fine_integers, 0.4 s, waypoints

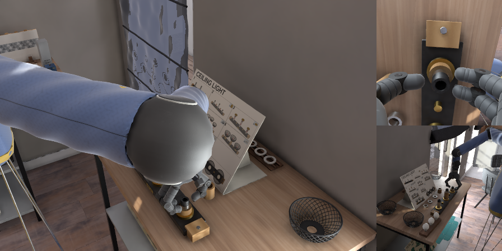R 566 -394 64, 1 0 -100, -100 0 -1, 43, tips 0 -34 158, 15 32 160, -15 32 160. Base. Camera 179 -1085 877, 42 72 -55, 86 -51 -2
56556,-39409,6430,-22167,22122,-60,4342,0,-3361,15804,1517,3245,16004,-1517,3217,15988,0,0,0

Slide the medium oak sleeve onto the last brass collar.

60161,-37866,11913,-18770,25160,17,4375,0,-3325,15813,1517,3201,15993,-1517,3138,15976,6,4,8
